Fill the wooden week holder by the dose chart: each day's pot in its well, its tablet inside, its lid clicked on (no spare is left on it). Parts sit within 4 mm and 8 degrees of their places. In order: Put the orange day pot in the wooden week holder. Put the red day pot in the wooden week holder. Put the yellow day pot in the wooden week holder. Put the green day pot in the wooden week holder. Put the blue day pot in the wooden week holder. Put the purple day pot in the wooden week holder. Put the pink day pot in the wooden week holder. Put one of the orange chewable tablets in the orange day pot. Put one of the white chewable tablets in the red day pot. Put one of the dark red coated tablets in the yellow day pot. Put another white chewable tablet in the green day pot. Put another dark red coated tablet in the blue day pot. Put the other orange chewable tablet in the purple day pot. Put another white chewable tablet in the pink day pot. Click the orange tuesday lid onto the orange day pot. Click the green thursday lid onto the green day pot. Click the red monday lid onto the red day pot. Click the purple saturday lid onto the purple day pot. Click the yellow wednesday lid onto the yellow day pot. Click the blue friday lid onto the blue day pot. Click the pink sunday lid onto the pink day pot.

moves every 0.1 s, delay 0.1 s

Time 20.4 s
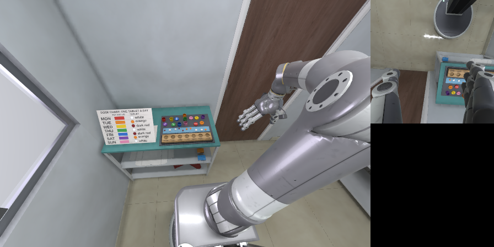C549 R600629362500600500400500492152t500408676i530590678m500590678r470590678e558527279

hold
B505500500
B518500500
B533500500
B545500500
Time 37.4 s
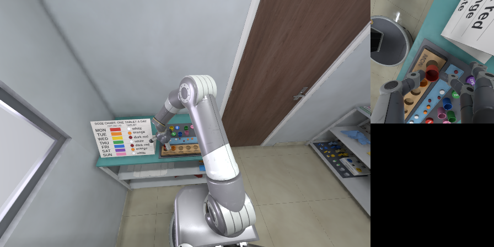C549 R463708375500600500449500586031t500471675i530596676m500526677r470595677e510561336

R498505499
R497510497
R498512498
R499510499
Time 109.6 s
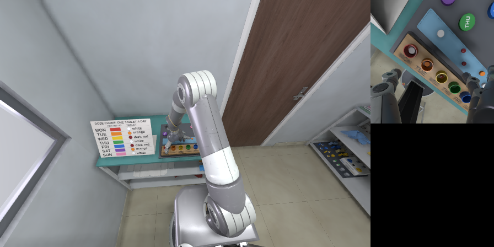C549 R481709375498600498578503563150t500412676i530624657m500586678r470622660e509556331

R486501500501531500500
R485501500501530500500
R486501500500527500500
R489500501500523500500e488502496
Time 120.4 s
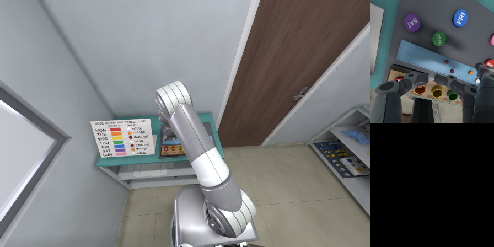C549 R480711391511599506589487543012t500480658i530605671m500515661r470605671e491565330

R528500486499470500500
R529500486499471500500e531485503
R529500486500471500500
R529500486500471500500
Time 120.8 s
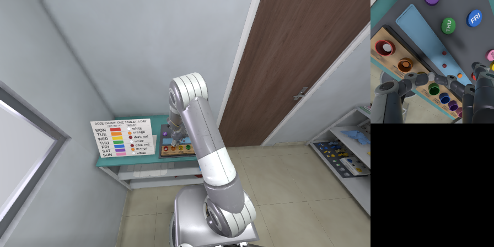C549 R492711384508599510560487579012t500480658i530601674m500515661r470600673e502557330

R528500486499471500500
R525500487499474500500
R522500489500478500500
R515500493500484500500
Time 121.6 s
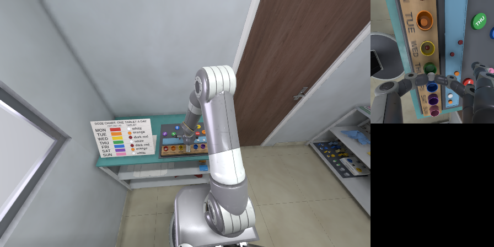C549 R507711377501599513508487599012t500480658i530600674m500515661r470600673e521551331

hold
hold
R499509501495500500500
R498516502490500501500
R499516503491500501500
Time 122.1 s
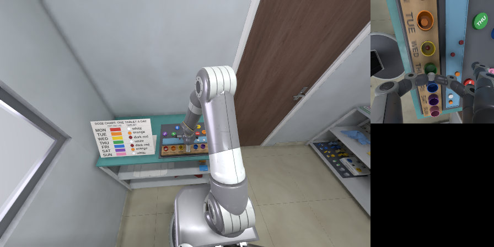C549 R507712377501600510509490599012t500480658i530600674m500515661r470600673e523553333

R500512501495500501500t500503499m500495497
R499507499t500501500m500498499
R499504499499500500500t500499500m500501500
Rt500498500m500502500
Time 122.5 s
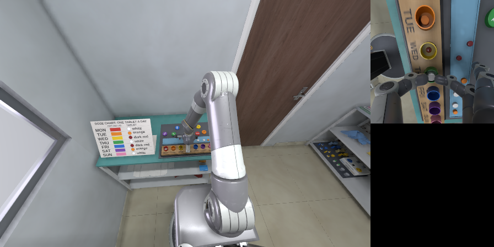C549 R507717377500600501509500600012t500480658i530600674m500515661r470600673e528559339

Rt500496500m500504500
R500502500t500494501m500506501
Rt500492501i500512493m500510501r500512493
R500499501t500493501i500516490m500510501r500516490
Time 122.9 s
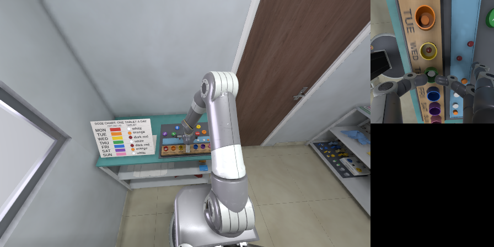C549 R507718377500600500509500600016t500478657i530600674m500517659r470600673e528560339

R500497500t500494501i500519487m500508501r500516490
R502493500t500497500r500513491
R506488500t500502500i500509493m500499500r500510493
R511487499t500504500m500497500r500506495
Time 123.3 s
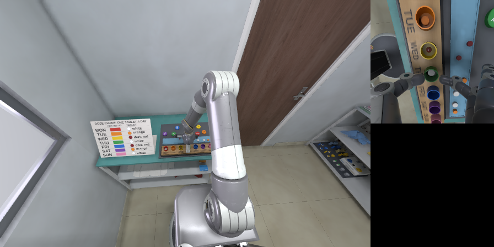C549 R507716377500600500509500600032t500471658i530619662m500526660r470618662e528558338

R514489498i500503497
R515492499i500503497r500502498
R514495499i500504496
R508498499
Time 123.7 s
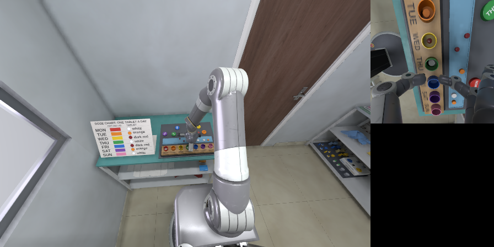C549 R513711377500600500509500600025t500475658i530621660m500523660r470623659e533555335

Rr500503497
hold
hold
hold
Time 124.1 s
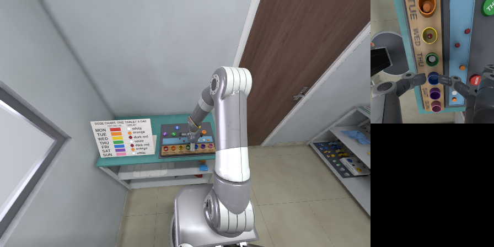C549 R515711376500600500509500600025t500475658i530621660m500523660r470622659e534554335

R496501504501501500500
R490503510501503500500
R482506517502506500500
R474508525503509499500i500503497m500499500r500502498e480514511
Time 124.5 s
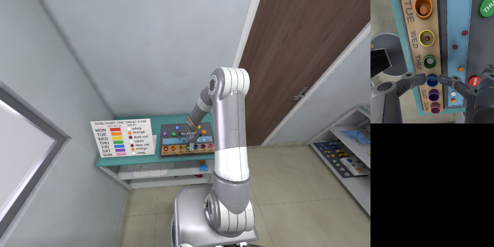C549 R512711378500600501511499599025t500475658i530621660m500523660r470622659e532555336

R467511531503511499500t500502499i500502498m500496498r500501499e473519513
R463512534504512499500t500500499i500503497m500499500r500503498e467521512
R465511532504511499500t500502499i500503497m500497499r500502498e468520509
R470509527504509500500t500499500i500504496m500501500r500503497
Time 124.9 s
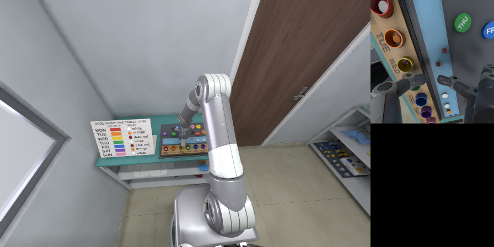C549 R499716392502600505527495596022t500476658i530620661m500521659r470622660e521563341

R479506519503506500500t500501500i500503497m500497499r500499500
R488503511502504500500i500505496m500501501r500501499
R495501505
R499500502501500500500
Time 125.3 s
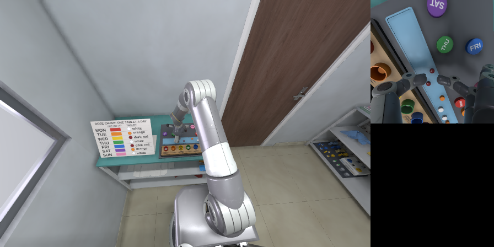C549 R489719401503600508537492592020t500476657i530619662m500520659r470623658e513570344

Ri500504496
hold
hold
R501507500i500504496
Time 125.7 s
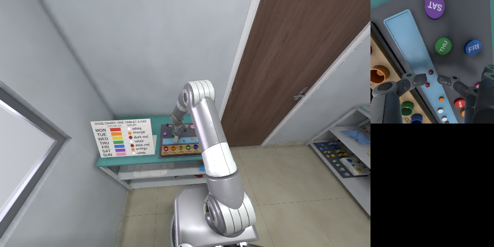C549 R489719401503600508537491592021t500476657i530622660m500521660r470625657e512570344

R501513500t500504501i500503497m500496500
R500514500m500495500
R500511501t500505501m500495500
R501507500t500504500m500495500
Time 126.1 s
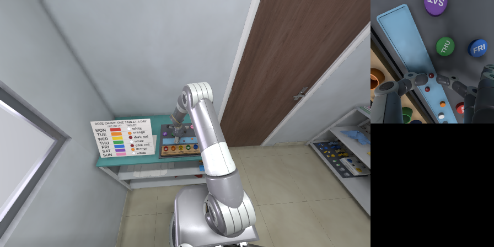C549 R489725401503600508537491592015t500479658i530621661m500518660r470625657e511573345

R500503500t500504500m500495500
Rt500504500m500495500
R500500500t500504500m500495500
Rt500500498m500498498
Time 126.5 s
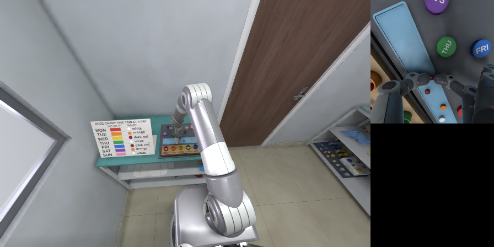C549 R489726401503600508537491592007t500483659i530620661m500513661r470625657e511575346

Rt500501497i500501499m500495496r500494505
R500500500i500497503r500493506
R501495500t500503498i500495504m500495498r500492506
R502489499i500494504r500492506
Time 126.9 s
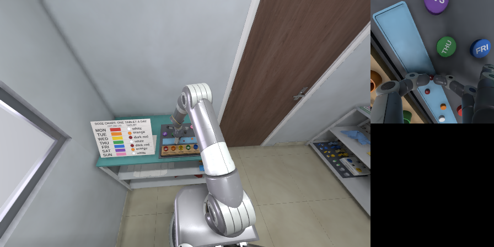C549 R489726401503600508537491592007t500482657i530618663m500512659r470619661e511575346

R506480496i500495504r500492506
R512474491i500494504r500492505
R520474486i500494504r500492505
R528478480i500497502r500492505
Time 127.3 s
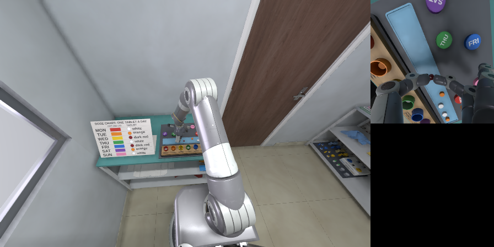C549 R493716399503600509537491592006t500482658i530611668m500512660r470610668e514567342

R533486477i500497502r500493504
R534494476i500497502r500494504
R535499475t500503499i500498501m500496498r500496502
R535500476r500499500
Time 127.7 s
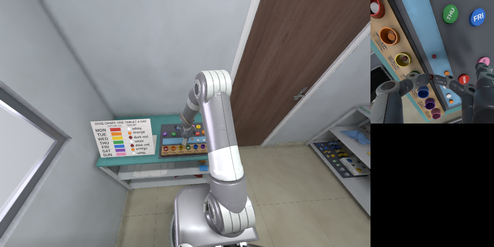C549 R507711388503600509537491592006t500483658i530607671m500512660r470602673e521557336

R531500478t500502500i500502498m500497499r500504498
R526500481t500502499r500507496
R519501486r500507496
R512500492i500502499r500505497
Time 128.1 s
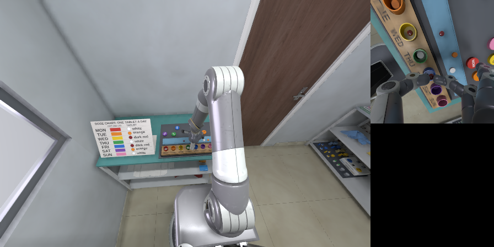C549 R520711379503600509537491592006t500483658i530608670m500512660r470605671e528553333

R505500497
R501500499499500499500
hold
hold
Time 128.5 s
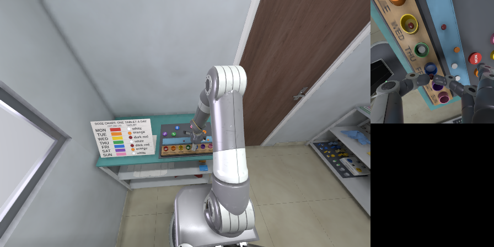C549 R522711377504600508537491592006t500483658i530609669m500512660r470609669e529552332

Ri500501499r500501499
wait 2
R500508501497500502500
R500514501494500503500
R502515502494500503500
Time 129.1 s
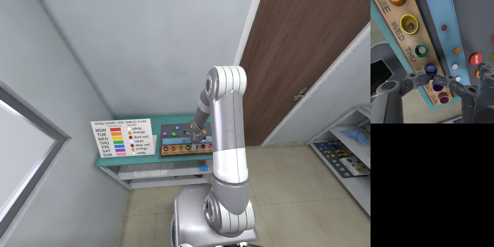C549 R522712378503600506537493593006t500483658i530610668m500512660r470610668e531553334

R501511501496500502500t500502499i500499500
R500507500t500501500i500499500m500499500
R500504500t500499500i500501500m500501500
R500502500t500497500i500501500m500502500
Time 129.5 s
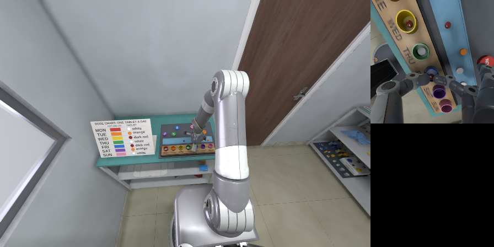C549 R522718378500600500537500593006t500483658i530609668m500512660r470610668e536559339

Rt500496500m500504500
Rt500494500m500506500
Rt500493501i500506495m500509501r500507495
R500499500t500494501i500510492m500508501r500510493
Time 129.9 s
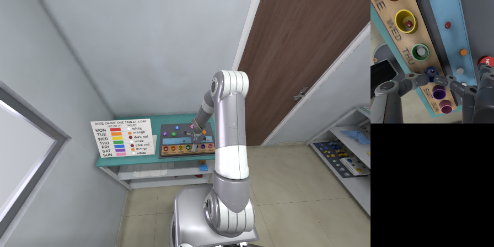C549 R522718378500600500537500593010t500480657i530611668m500514659r470610668e536559339

R501497500t500495501i500511491m500507501r500510493
R503492499t500499501i500508494m500502501r500508494
R505488498t500502500i500505496m500499500r500505496
R509487496t500503500i500503498r500503497
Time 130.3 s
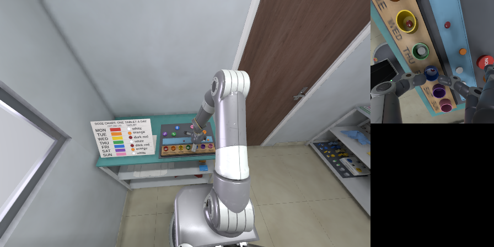C549 R523716377500600500537500593024t500475658i530621659m500522660r470621660e536557338

R513489494m500498500r500502498
R514493494i500501499
R513495496m500499500
R508498497
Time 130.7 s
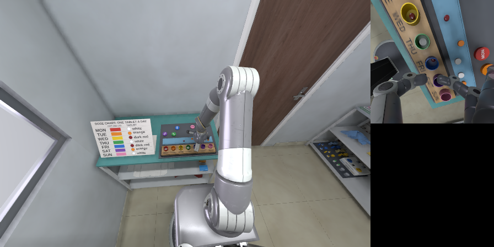C549 R528712376500600500537500593019t500477658i530624657m500520660r470624657e540553334

hold
hold
hold
R500498497500497500500t500492500m500509500
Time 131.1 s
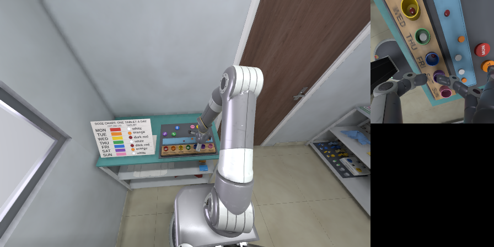C549 R530711375500600500537500593019t500478658i530624657m500520660r470624657e541553333

R500497494500492500500t500484502m500517503e505497496
R500497489500484500500t500482510m500524516e508497495
R500499484499477500500t500473517m500526517e508496495
R500500479499472500500t500473515m500527512e508496495
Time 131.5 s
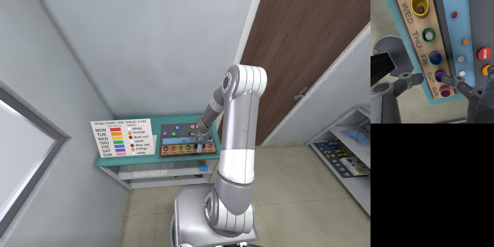C549 R530710372500600500524500597046t500466661i530625657m500535666r470624657e543551332

R500500477498469500500t500471509m500526504
R500500479498470500500t500472503m500527501
R500500482499475499500t500475501m500525500
R499500487499483499500t500484499
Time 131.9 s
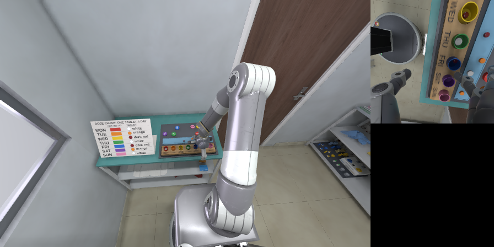C549 R530710363500600498479502598114t500431677i530625657m500569679r470624657e546550330

R499500492499490500500t500489499
R500500497500495500500t500492499
hold
Rt500497500
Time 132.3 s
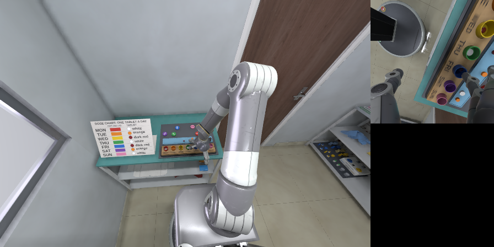C549 R529710359501600498461502592147t500415676i530625657m500585678r470624657e546549328

hold
hold
hold
hold
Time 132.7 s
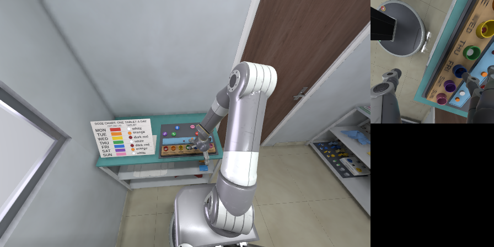C549 R529710359501600498461503592150t500412676i530625657m500585678r470624657e546549328

R500507500
R500514500
R500515501
R500511501
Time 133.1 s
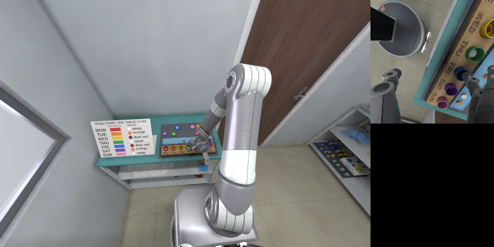C549 R529714358501600498461503592150t500412676i530625657m500585678r470624657e545551331

R500507500500500500500
R501504499
hold
R501501498
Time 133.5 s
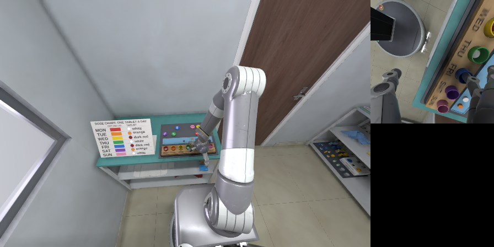C549 R529717359501600498461502592151t500412676i530625657m500586678r470624657e543553334

R503501497
R504501496
R503501497
R502501498m500498501
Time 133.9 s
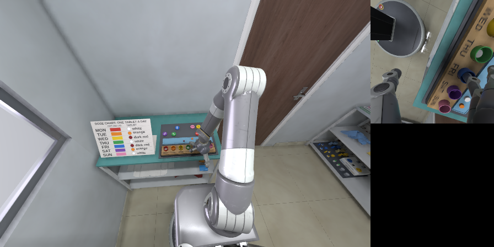C549 R530717357501600498461502592152t500412676i530625657m500587678r470624657e543553333

hold
R501500500m500497501
R501498500
R500495500m500496501
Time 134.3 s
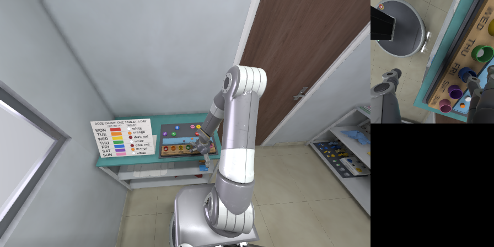C549 R531717357501600498461502592152t500412676i530625657m500587678r470624657e544553333

R500490499m500498501
R500485500m500501500
R500484503
R501486507
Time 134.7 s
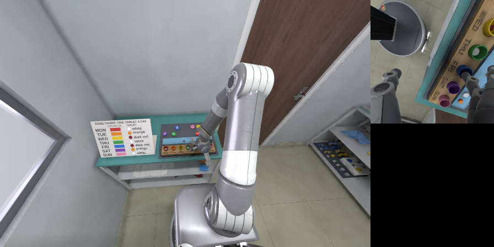C549 R531711357501600498461503592150t500411676i530625657m500585679r470624657e545550330

R502491517
R503496526
R503499530
R503500528
